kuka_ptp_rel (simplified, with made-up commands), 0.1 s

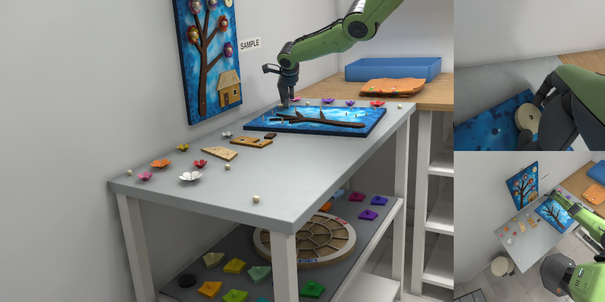R joints 32 38 33 -51 60, 496 -628 13, 1 0 -100, 24 -97 0, 22, tips 17 22 106, 17 72 108, 6 45 63, -10 43 55. Torso joints 779. Base. Camera 274 871 379, 27 -91 -32, -96 -26 -10

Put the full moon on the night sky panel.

PTP_REL {A1 0.05, A2 -0.01, A3 -0.08, A4 0.05, A5 -0.03}
GRIP(7.0)
SET_thumb({thumb_x 0.2, thumb_y -2.3, thumb_z 0.0})
SET_index({index_x -0.7, index_y 3.1, index_z 0.4})
